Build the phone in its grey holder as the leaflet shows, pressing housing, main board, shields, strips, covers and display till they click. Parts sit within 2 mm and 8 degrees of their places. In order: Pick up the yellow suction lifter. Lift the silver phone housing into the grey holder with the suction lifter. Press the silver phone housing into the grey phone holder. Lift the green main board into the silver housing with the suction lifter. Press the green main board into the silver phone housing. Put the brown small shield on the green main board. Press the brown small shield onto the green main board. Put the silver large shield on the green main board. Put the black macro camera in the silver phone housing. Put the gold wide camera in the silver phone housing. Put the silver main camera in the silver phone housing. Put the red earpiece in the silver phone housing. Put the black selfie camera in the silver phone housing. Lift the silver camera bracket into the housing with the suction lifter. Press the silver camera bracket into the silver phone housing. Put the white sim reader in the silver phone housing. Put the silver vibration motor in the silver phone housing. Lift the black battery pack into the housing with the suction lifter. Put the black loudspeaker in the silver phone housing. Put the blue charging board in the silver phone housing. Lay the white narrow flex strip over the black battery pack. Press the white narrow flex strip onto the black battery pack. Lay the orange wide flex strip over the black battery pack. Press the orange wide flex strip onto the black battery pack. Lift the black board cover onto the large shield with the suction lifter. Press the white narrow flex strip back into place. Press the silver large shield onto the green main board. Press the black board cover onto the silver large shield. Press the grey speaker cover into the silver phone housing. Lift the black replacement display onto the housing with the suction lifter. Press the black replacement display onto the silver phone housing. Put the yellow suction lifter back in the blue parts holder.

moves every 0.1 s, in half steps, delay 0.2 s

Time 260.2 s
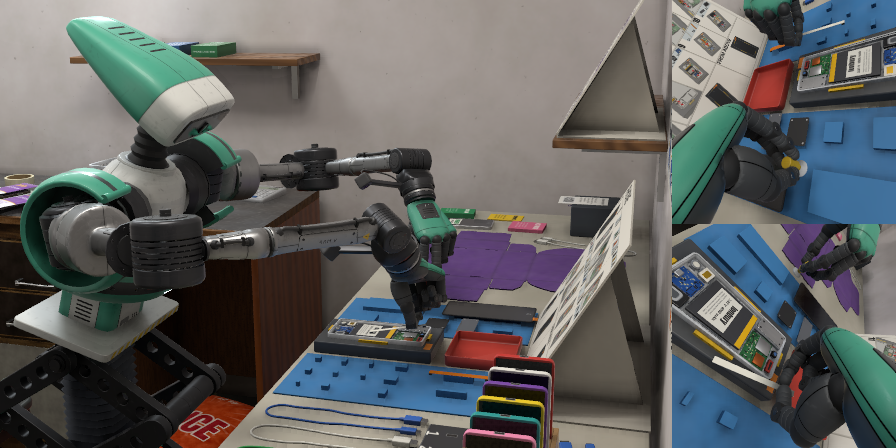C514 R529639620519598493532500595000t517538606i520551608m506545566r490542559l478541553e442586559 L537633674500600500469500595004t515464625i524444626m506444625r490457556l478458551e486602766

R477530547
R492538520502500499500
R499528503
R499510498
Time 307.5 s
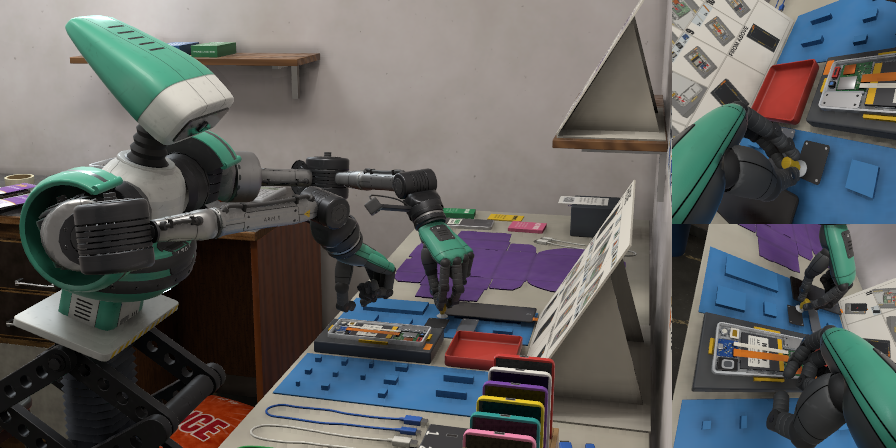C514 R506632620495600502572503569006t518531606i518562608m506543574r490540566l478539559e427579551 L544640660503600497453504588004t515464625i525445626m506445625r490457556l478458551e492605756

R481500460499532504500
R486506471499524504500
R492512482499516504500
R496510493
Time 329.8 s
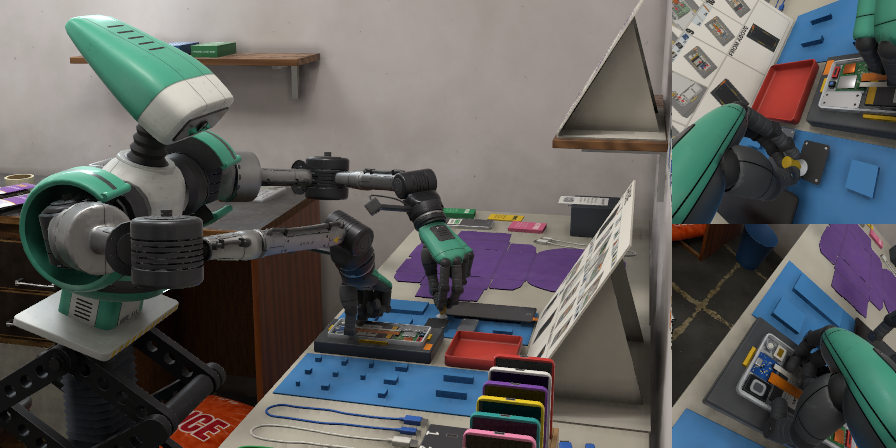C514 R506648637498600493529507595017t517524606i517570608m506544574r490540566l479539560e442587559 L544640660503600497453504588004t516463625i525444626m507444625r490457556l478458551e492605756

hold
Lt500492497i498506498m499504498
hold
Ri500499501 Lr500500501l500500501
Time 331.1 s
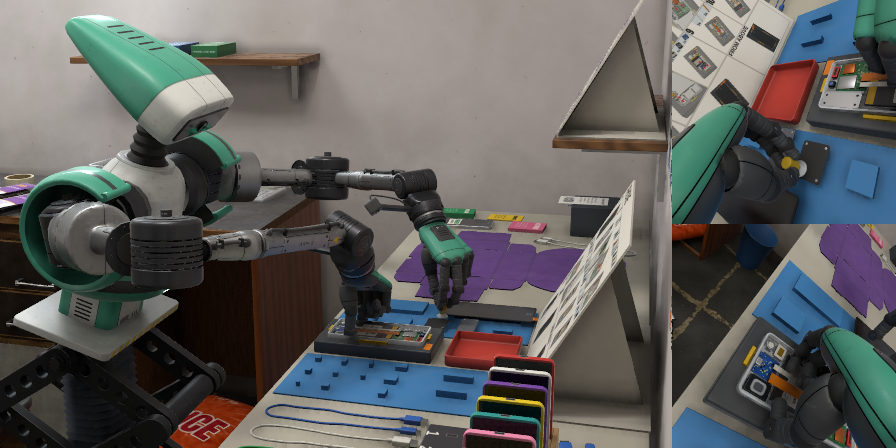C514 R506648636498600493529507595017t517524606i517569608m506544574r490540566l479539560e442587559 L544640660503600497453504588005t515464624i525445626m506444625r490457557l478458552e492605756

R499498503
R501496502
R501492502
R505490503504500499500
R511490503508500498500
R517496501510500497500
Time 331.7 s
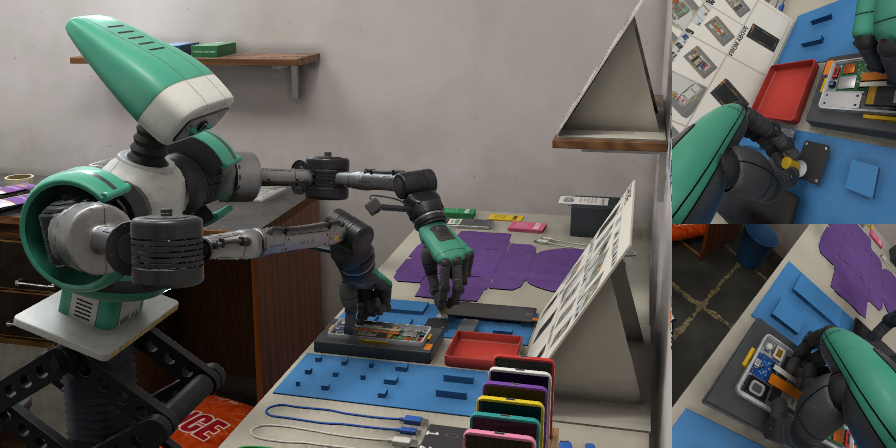C514 R506647637498600493529507595017t517524606i517569608m506544574r490540566l479539560e442587559 L544640660503600497453504588005t515464624i525445626m506444625r490457557l478458552e492605756

R519498500511500496500
R521500500511500496500
R521502500511500496500e499508498
R517502501509500495500e503506501
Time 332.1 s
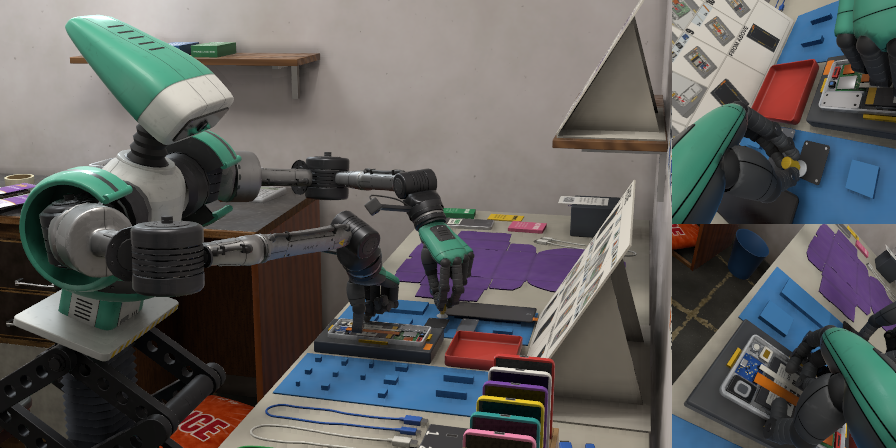C514 R510646637500600502529498596017t517524606i517569608m506544574r490540566l479539560e442590559 L544640660503600497453504588005t515464624i525445626m506444625r490457557l478458552e492605756

R509504501
R504504501502500499500
hold
hold
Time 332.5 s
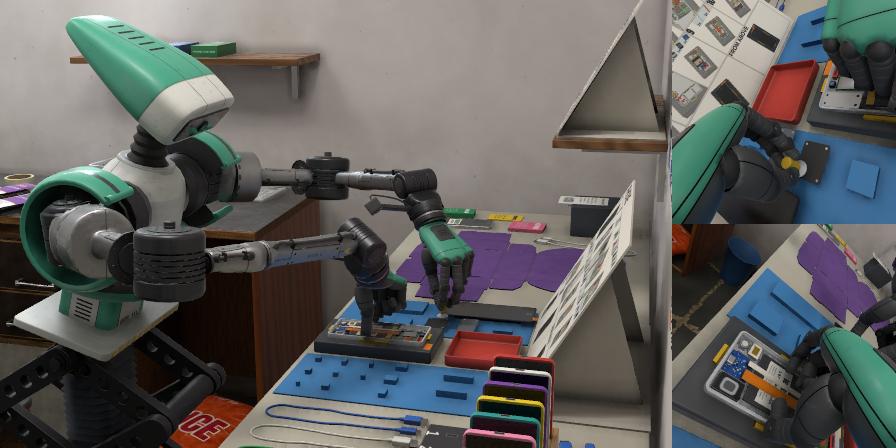C514 R513647638502600506529494595017t517524606i517569608m506544574r490540566l479539560e442591559 L544640660503600497453504588005t515464624i525445626m506444625r490457557l478458552e492605756

hold
R498500501
R501502502
R501502502
R501502502
R499500503
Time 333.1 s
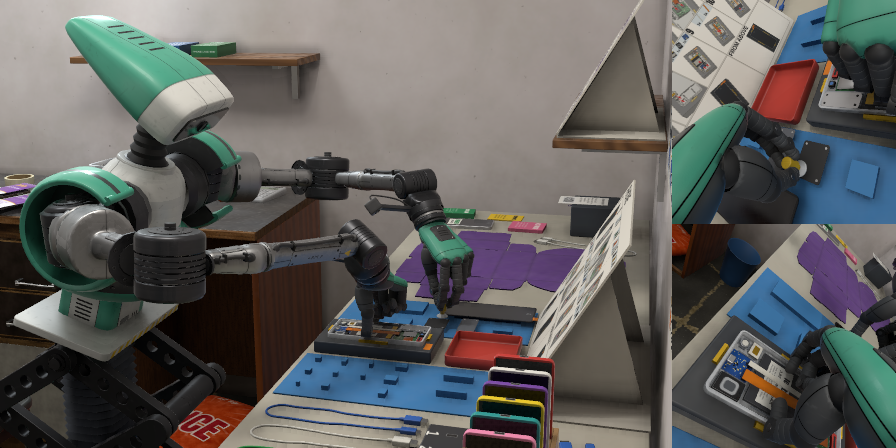C514 R513647638502600506529493595017t517524606i517569608m506544574r490540566l479539560e443592559 L544640660503600497453504588005t515464624i525445626m506444625r490457557l478458552e492605756

hold
R501498502
hold
hold
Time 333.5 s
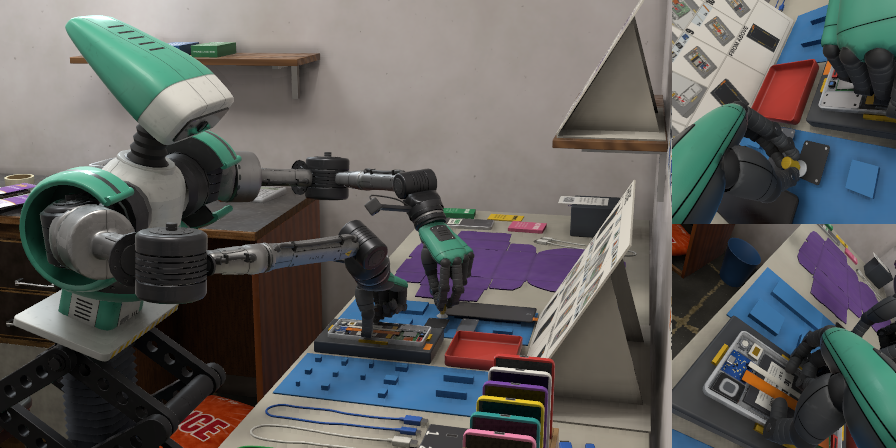C514 R513648638502600506529493595017t517524606i517569608m506544574r490540566l479539560e443592559 L544640660503600497453504588005t515464624i525445626m506444625r490457557l478458552e492605756

hold
R500500500
R500502500
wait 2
R499500498
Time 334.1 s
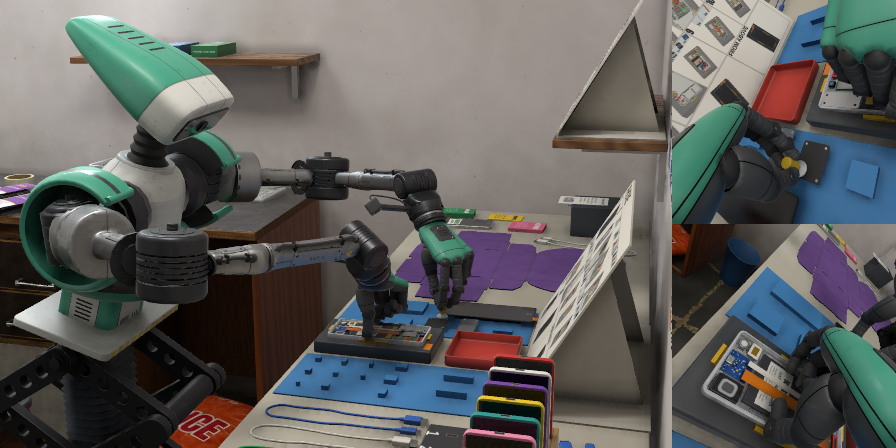C514 R513648638502600506529493595017t517524606i517569608m506544574r490540566l479539560e443592559 L544640660503600497453504588005t515464624i525445626m506444625r490457557l478458552e492605756

R499498496
R499496496
R498494501
R500492506
R503494510
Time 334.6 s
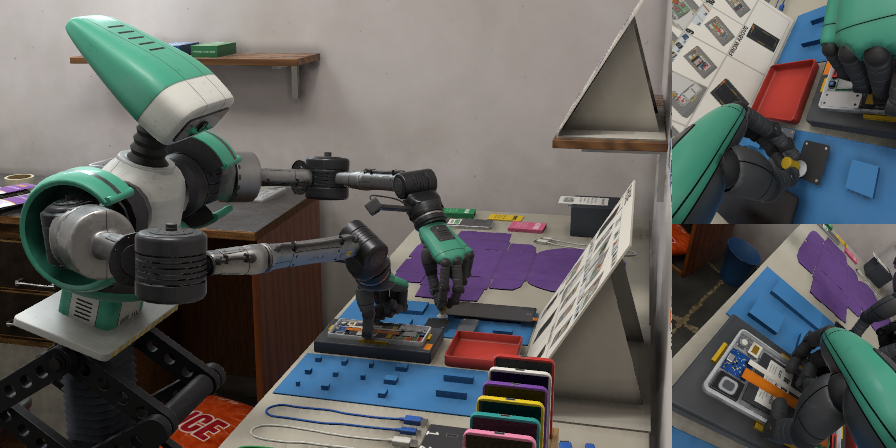C514 R513647638502600506529493595017t517524606i517569608m506544574r490540566l479539560e443592559 L544640660503600497453504588005t515464624i525445626m506444625r490457557l478458552e492605756

R506496513
R506498513
R505500509
hold
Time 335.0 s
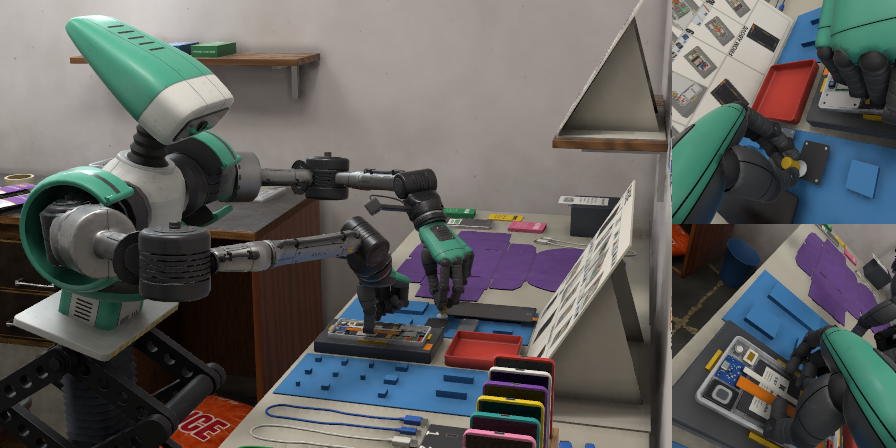C514 R514646640502600506529493595017t517524606i517569608m506544574r490540566l479539560e445591561 L544640660503600497453504588005t515464624i525445626m506444625r490457557l478458552e492605756

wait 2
R497502499
R497506499
hold
R500504500
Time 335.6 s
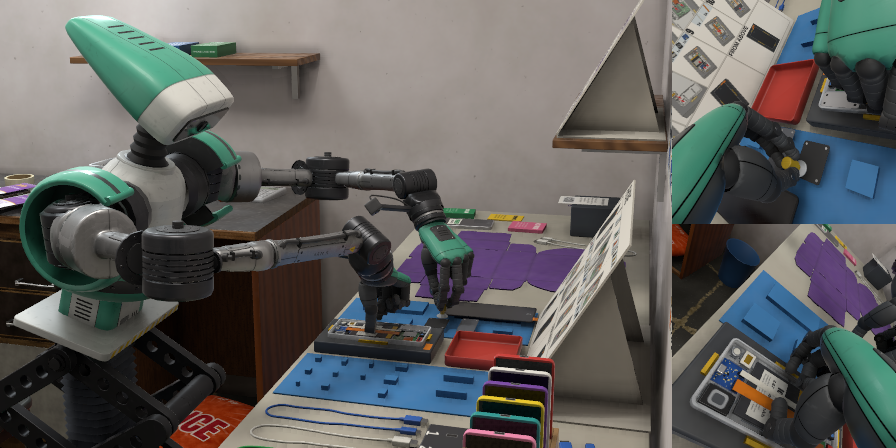C514 R514647641502600506529493595017t517524606i517569608m506544574r490540566l479539560e445592561 L544640660503600497453504588005t515464624i525445626m506444625r490457557l478458552e492605756

R500504500
R501504502
R501506502
R501508502
Rt499500501
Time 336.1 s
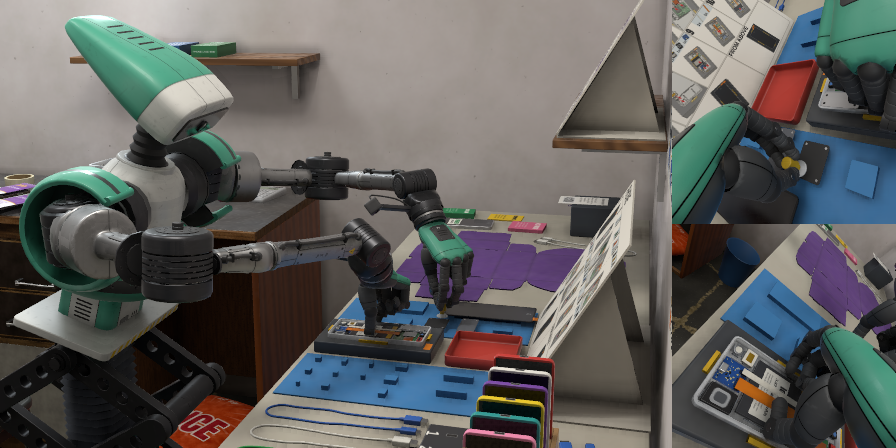C514 R514648641502600506529493595017t517524606i517569608m506544574r490540566l479539560e445592561 L544640660503600497453504588005t515464624i525445626m506444625r490457557l478458552e492605756

L500500500
hold
hold
R499506503t499499502
hold
R497508503
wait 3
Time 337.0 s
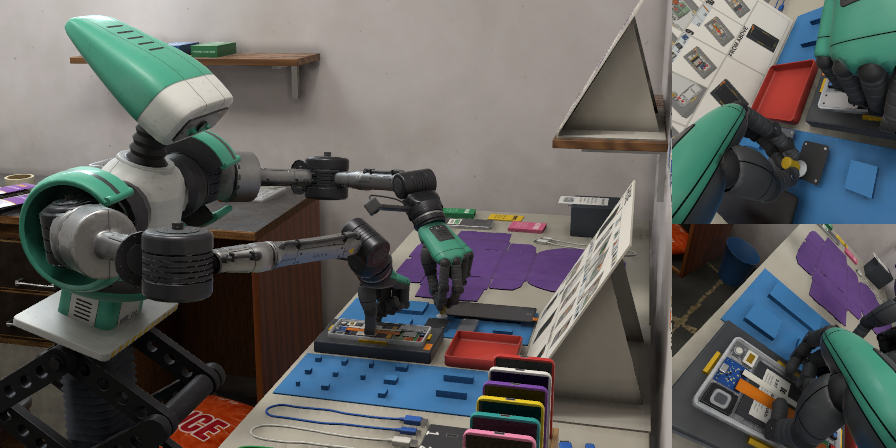C514 R514648641502600506529494595017t516524606i517569608m506544574r490540566l479539560e445592561 L544640660503600497453504588005t515464624i525445626m506444625r490457557l478458552e492605756

hold
R499506503t501500502
hold
hold
Rt502500501
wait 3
R499506503t502500501
hold
hold
Rt502501501
hold
hold
R497504503 Lt500491498i498506498m500503499l501501500
hold
hold
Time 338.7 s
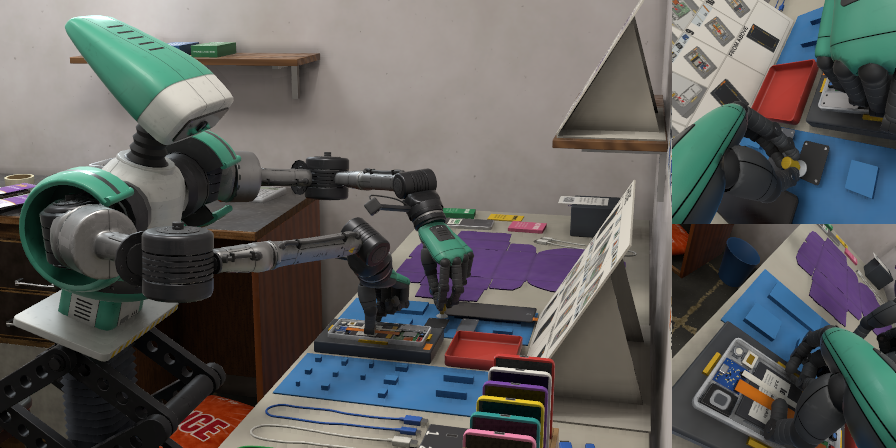C514 R514647641502600506529494595017t517524607i517569608m506544574r490540566l479539560e445592561 L544640660503600497453504588005t515464624i525445626m506444625r490457557l478458552e492605756

Rt502501500
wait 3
R501502502
hold
hold
R498502501
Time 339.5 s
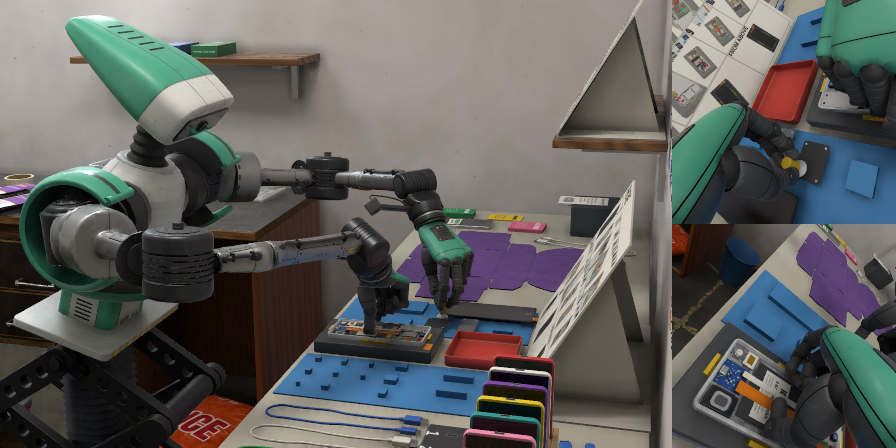C514 R514647641502600506529494595017t518524606i517569608m506544574r490540566l479539560e445592561 L544640660503600497453504588005t515464625i524444626m506444625r490457557l478459552e492605756

hold
hold
Rt500501500
R499500503
hold
Rt499500501
hold
Rt499499500
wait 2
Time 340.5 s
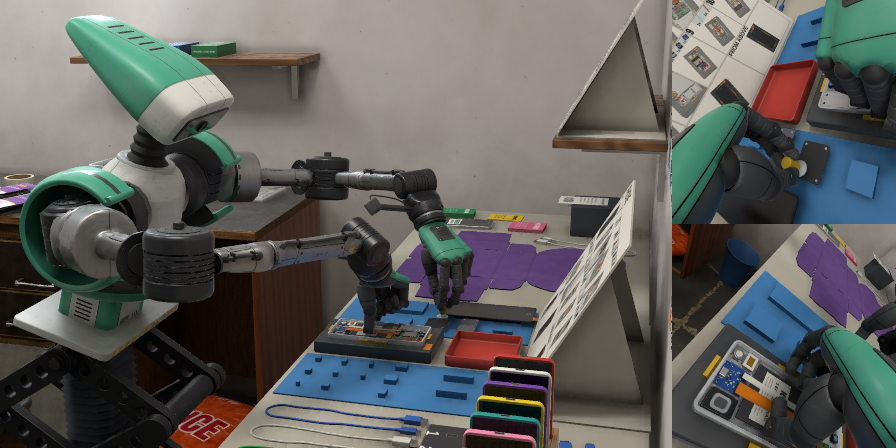C514 R514647642502600506529493595016t517525607i517569608m506544574r490540566l479539560e445592561 L544640660503600497453504588005t515464625i524444626m506444625r490457557l478459552e492605756

hold
R502500499
hold
R502500499
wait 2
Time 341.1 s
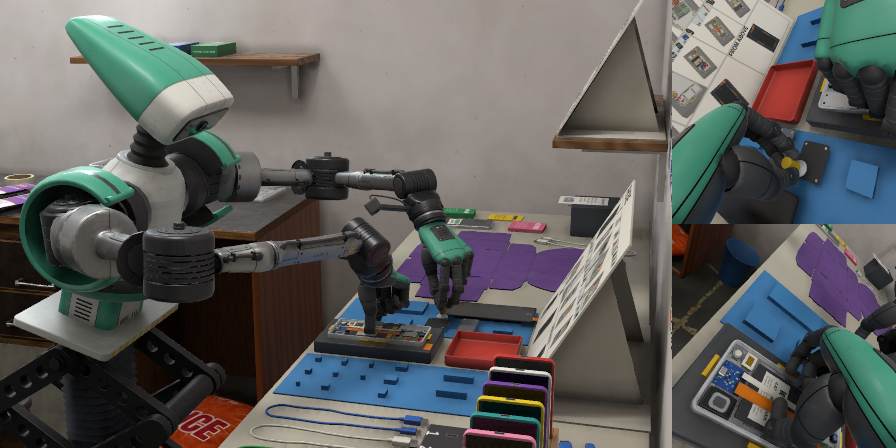C514 R514647641502600506529493595017t517525606i517569608m506544574r490540566l479539560e445592561 L544640660503600497453504588005t515464625i524444626m506444625r490457557l478459552e492605756

hold
hold
R499498503
hold
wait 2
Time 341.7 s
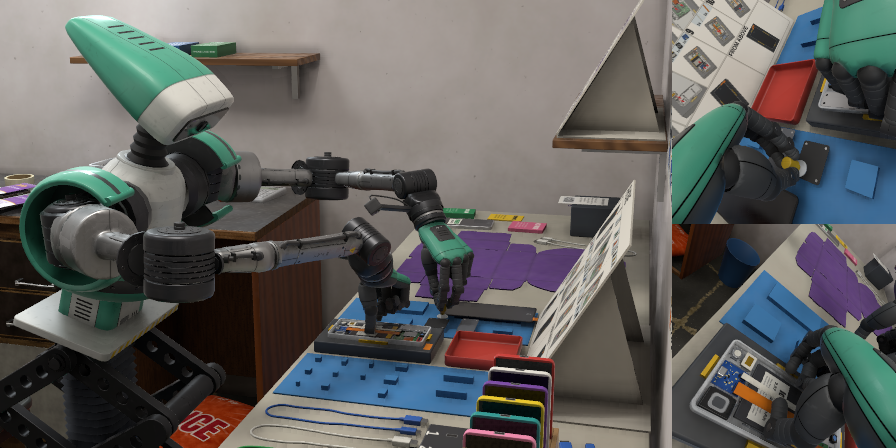C514 R514647642502600506529493595017t517524606i517569608m506544574r490540566l479539560e445592561 L544640660503600497453504588005t515464625i524444626m506444625r490457557l478459552e492605756

R497496497
R493494492
R490496488
R489500487
R490502488e489496491
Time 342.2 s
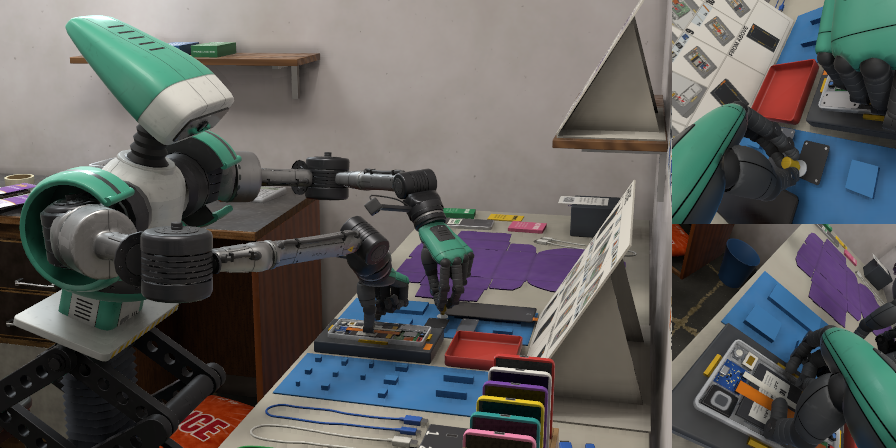C514 R513647640502600506529493595017t517524606i517569608m506544574r490540566l479539560e445592560 L544640660503600497453504588005t515464625i524444626m506444625r490457557l478459552e492605756

R493504492e494496496
hold
R500502500
R501500502
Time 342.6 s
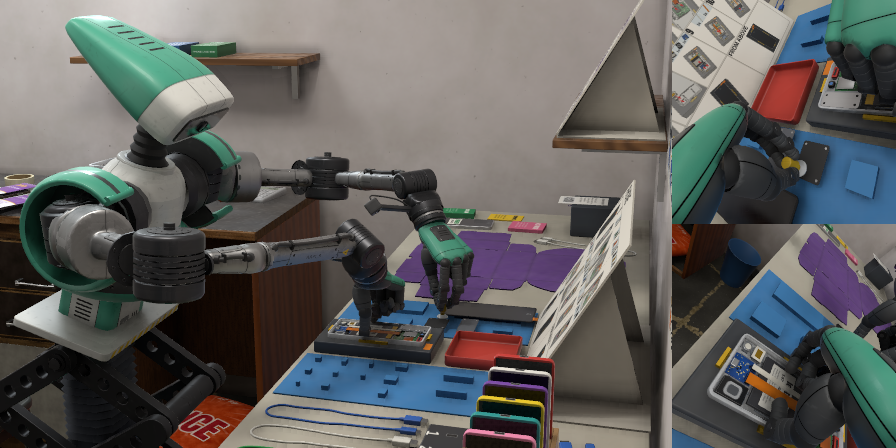C514 R512647638502600506529493595017t517524606i517569608m506544574r490540566l479539560e442591559 L544640660503600497453504588005t515464625i524444626m506444625r490457557l478459552e492605756

R501500504
hold
hold
hold
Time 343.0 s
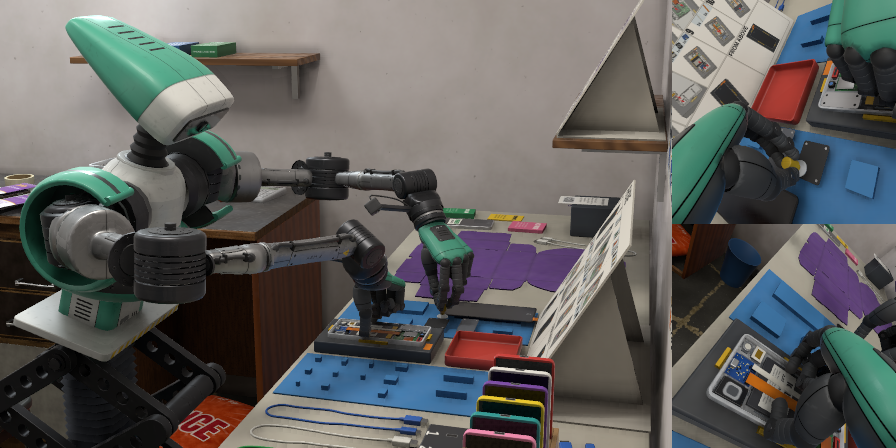C514 R512648639502600506529493595017t517524606i517569608m506544574r490540566l479539560e443592559 L544640660503600497453504588005t515464625i524444626m506444625r490457557l478459552e492605756

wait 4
R499498503
hold
hold
R500500500
hold
hold
R497498499
R497498497
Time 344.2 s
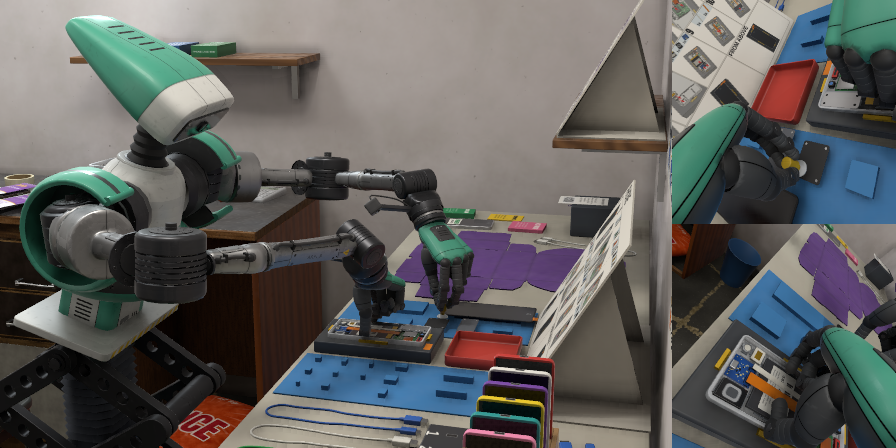C514 R512648639502600506529493595017t517524606i517569608m506544574r490540566l479539560e443592559 L544640660503600497453504588005t515464625i524444626m506444625r490457557l478459552e492605756

R499496496
R499492498
R500488500
R498488501
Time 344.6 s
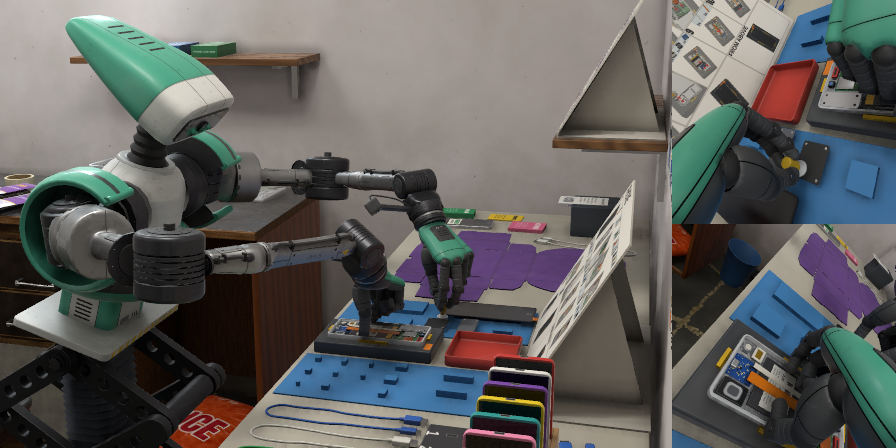C514 R512647638502600506529493595017t517524606i517569608m506544574r490540566l479539560e442591559 L544640660503600497453504588005t515464625i524444626m506444625r490457557l478459552e492605756

R498492501
hold
hold
R500500500
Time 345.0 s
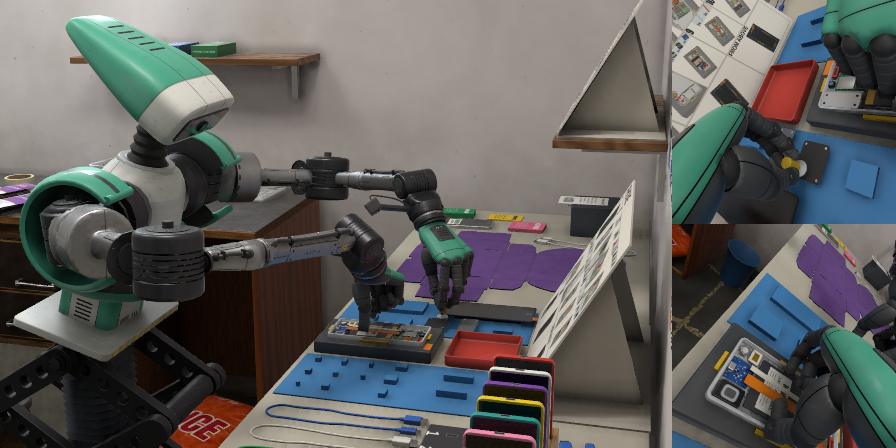C514 R512645639502600506529493595017t517524606i517569608m506544574r490540566l479539560e442591559 L544640660503600497453504588005t515464625i524444626m506444625r490457557l478459552e492605756

Rt500498500i500503500
R493498498501508502500t499492500i499508499
R487496494501514502500t498487507i498513507
R484494490499518503500t498485513i498516515
R485492492497518503500t499484516i499518516
R485494492497518505500t500482511i500517509
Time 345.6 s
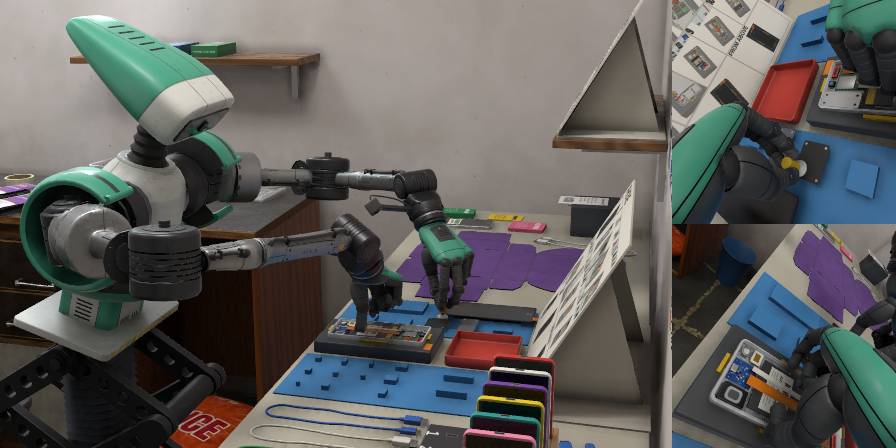C514 R510645638502600506536494593032t516515610i515580612m506544574r490540566l479539560e440589557 L544640660503600497453504588005t515464625i524444626m506444625r490457557l478459552e492605756

R485494492499518504500t501482504i501514502e482480491
R485494492499518503500t501487500i501510499
R483494493499518503500t500492499
R483494493499518504500
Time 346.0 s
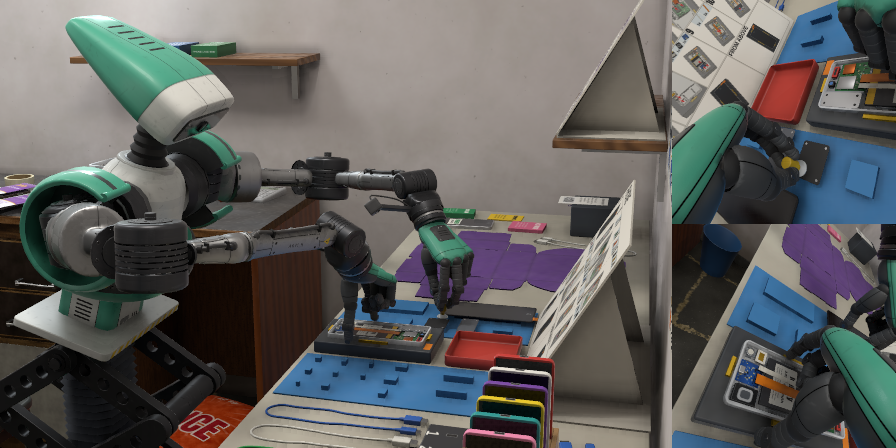C514 R507643636499600505548496587065t516493624i515602624m506544574r490540566l479539560e436585555 L544640660503600497453504588005t515464625i524444626m506444625r490457557l478459552e492605756

R485494492499518504500i500501500
R485494492497518503500
R485494492497518503500
R485494492499518504500
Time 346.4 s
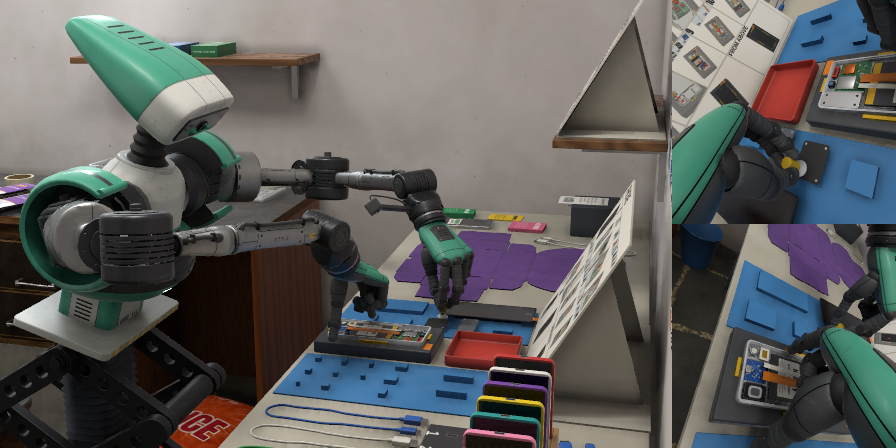C514 R503642634498600504560498580072t515488623i515606624m506544574r490540566l479539560e432583553 L544640660503600497453504588005t515464625i524444626m506444625r490457557l478459552e492605756

R485494492499518504500
R484494490497518503500
R485494492497518503500
R485494492499518504500e487482498
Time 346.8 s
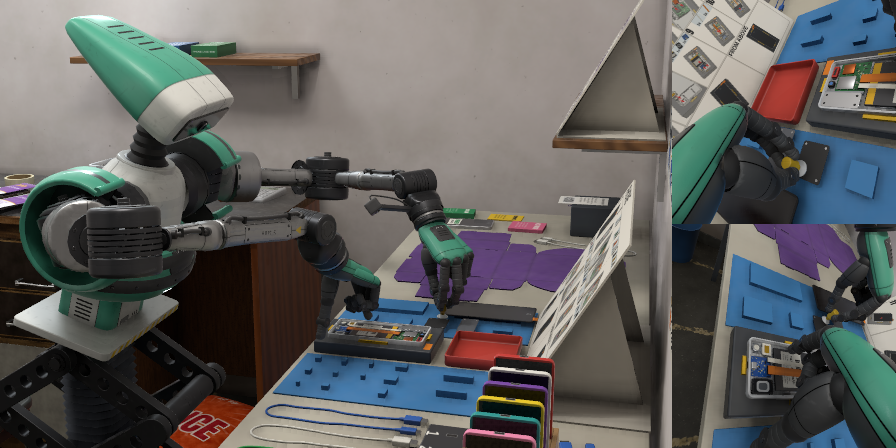C514 R501641632496600504569500572072t515488623i515606624m506544574r490540566l479539560e430581552 L544640660503600497453504588005t515464625i524444626m506444625r490457557l478459552e492605756

R485494492499518504500e486484496
R485494492499518503500
R485494492497518503500
R485492492497518505500
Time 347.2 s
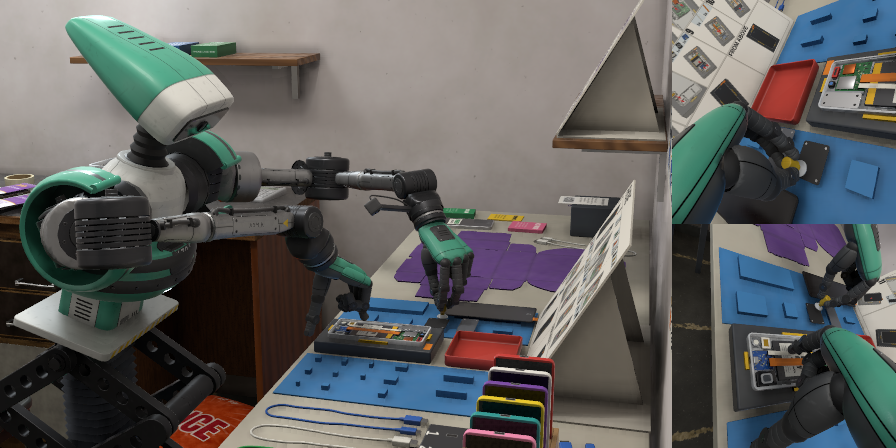C514 R497640630494600503579503562072t515488623i515606624m506544574r490540566l479539560e426578551 L544640660503600497453504588005t515464625i524444626m506444625r490457557l478459552e492605756

R485494492499516504500
R491502497499512503500
R499508503498508501500
R503510510
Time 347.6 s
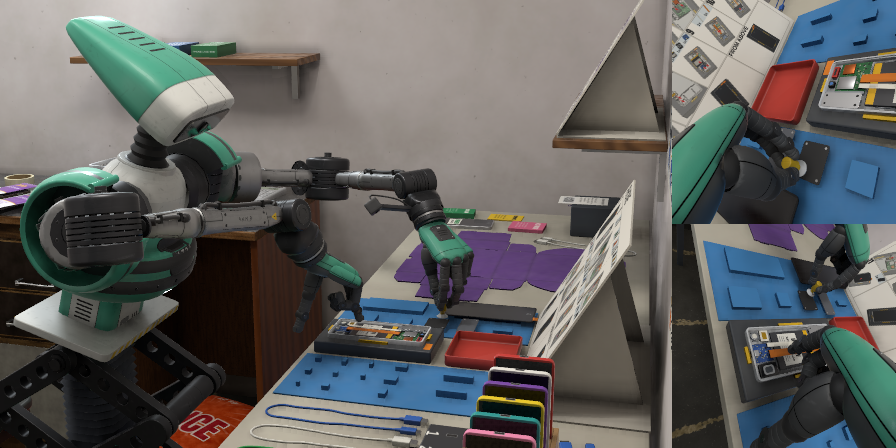C514 R494639629491600503586506551072t515488623i515606624m506544574r490540566l479539560e424577550 L544640660503600497453504588005t515464625i524444626m506444625r490457557l478459552e492605756

R506510511501502502500
R504508507
hold
hold
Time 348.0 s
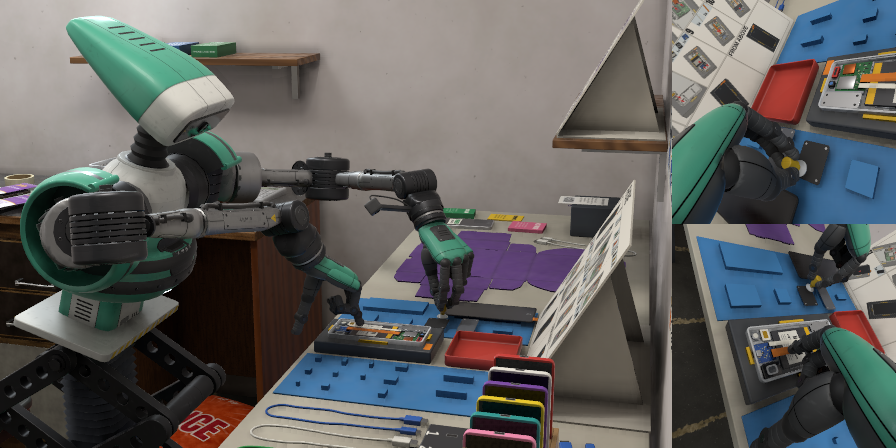C514 R495641630491600503588507547072t515488623i515606624m506544574r490540566l479539560e426577551 L544640660503600497453504588005t515464625i524444626m506444625r490457557l478459552e492605756

hold
R499502498
R497504499
R497504499
R499504498
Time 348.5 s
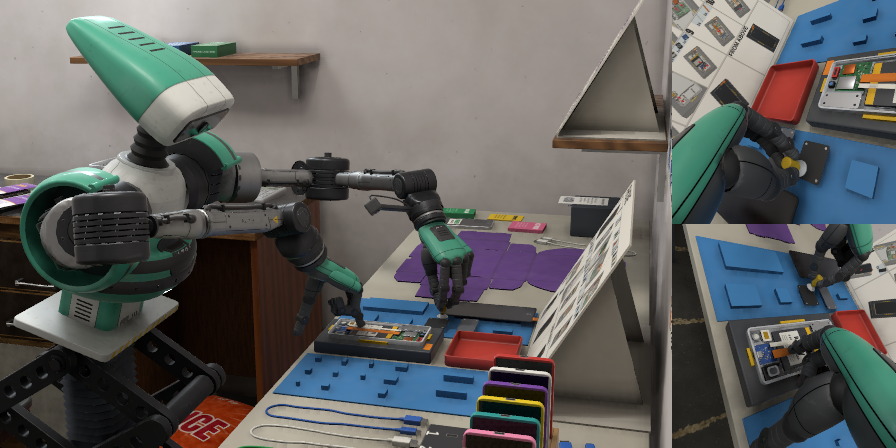C514 R495642630490599503588507547072t515488623i515606624m506544574r490540566l479539560e426577551 L544640660503600497453504588005t515464625i524444626m506444625r490457557l478459552e492605756

hold
R500502500
R498502501
R498504501
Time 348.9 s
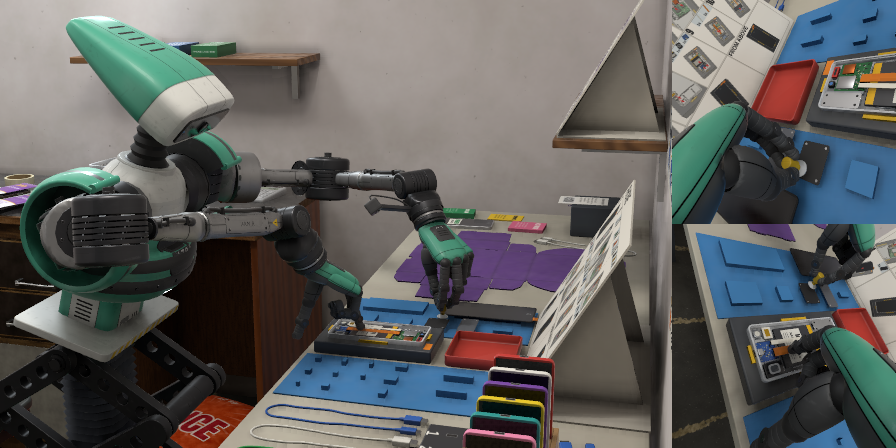C514 R495643630491599503588507547072t515488623i515606624m506544574r490540566l479539560e426577551 L544640660503600497453504588005t515464625i524444626m506444625r490457557l478459552e492605756

hold
hold
R499500498
R499500498498500501500
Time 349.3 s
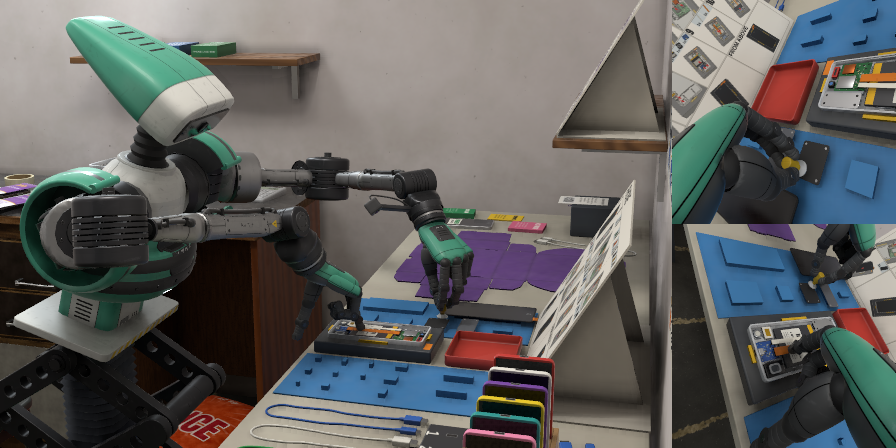C514 R495643630491600503588506547072t515488623i515606624m506544574r490540566l479539560e426578551 L544640660503600497453504588005t515464625i524444626m506444625r490457557l478459552e492605756

R497502499
Ri499499500
hold
hold
hold
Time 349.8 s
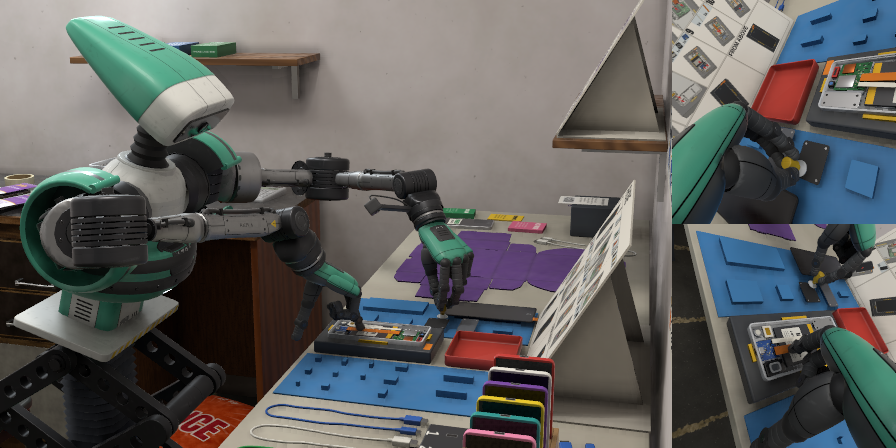C514 R494643630491600503588507547072t515487623i515607623m506544574r490540566l479539560e426578551 L544640660503600497453504588005t515464625i524444626m506444625r490457557l478459552e492605756

Ri500498501
Ri500497501
hold
hold
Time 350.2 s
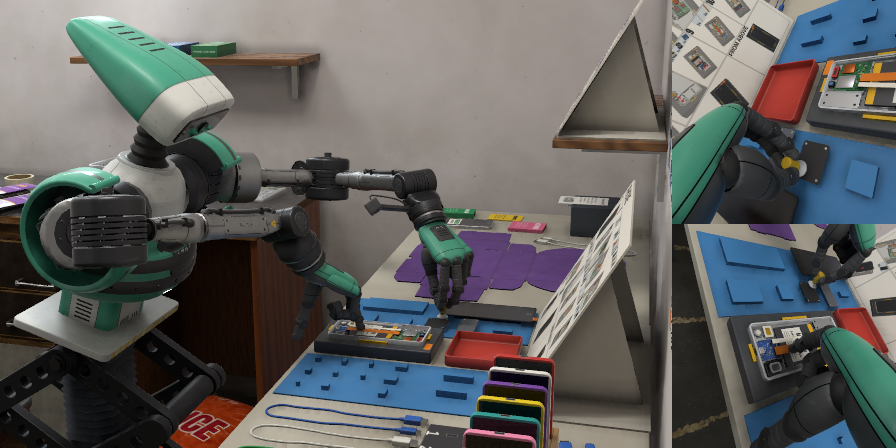C514 R494643630491600503588507547073t515487623i515607623m506544574r490540566l479539560e426578551 L544640660503600497453504588005t515464625i524444626m506444625r490457557l478459552e492605756

Ri500497501
hold
Ri500496501
hold
hold
